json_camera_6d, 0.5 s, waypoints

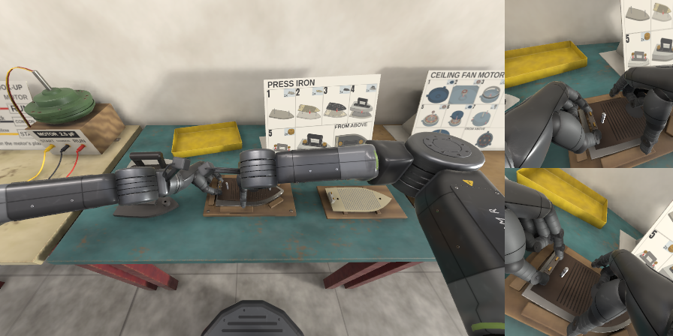R -28 61 534, -11 69 72, -3 -72 69, 72, tips 15 -12 123, 15 105 124, 6 43 74, -10 40 66, -22 39 60. L -103 54 524, 62 52 59, 3 73 -68, 18, tips 15 -25 124, 15 -71 126, 6 -44 66, -10 -41 59, -22 -41 53. Base. Head 0 37. Camera 479, 0 -68 -73
{"right": {"position": [-0.028, 0.061, 0.534], "rotation": [-0.994, -0.049, -0.101, -0.035, -0.725, 0.688], "gripper": 0.072, "thumb": [0.015, -0.012, 0.123], "index": [0.015, 0.105, 0.124], "middle": [0.006, 0.043, 0.074], "ring": [-0.010, 0.040, 0.066], "little": [-0.022, 0.039, 0.060]}, "left": {"position": [-0.103, 0.054, 0.524], "rotation": [0.784, -0.441, -0.436, 0.032, 0.732, -0.681], "gripper": 0.018, "thumb": [0.015, -0.025, 0.124], "index": [0.015, -0.071, 0.126], "middle": [0.006, -0.044, 0.066], "ring": [-0.010, -0.041, 0.059], "little": [-0.022, -0.041, 0.053]}, "base": [0.000, 0.000, 0.000], "head": [0.000, 0.649]}

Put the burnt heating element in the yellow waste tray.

{"right": {"position": [-0.028, 0.066, 0.539], "rotation": [-0.994, -0.052, -0.099, -0.030, -0.727, 0.686], "gripper": 0.058, "thumb": [0.015, 0.001, 0.125], "index": [0.015, 0.097, 0.126], "middle": [0.006, 0.043, 0.074], "ring": [-0.010, 0.040, 0.066], "little": [-0.021, 0.039, 0.060]}, "left": {"position": [-0.103, 0.053, 0.524], "rotation": [0.791, -0.430, -0.436, 0.022, 0.732, -0.681], "gripper": 0.002, "thumb": [0.015, -0.030, 0.123], "index": [0.016, -0.066, 0.125], "middle": [0.006, -0.044, 0.068], "ring": [-0.010, -0.041, 0.060], "little": [-0.021, -0.041, 0.053]}, "base": [0.000, 0.001, 0.001], "head": [0.000, 0.649]}
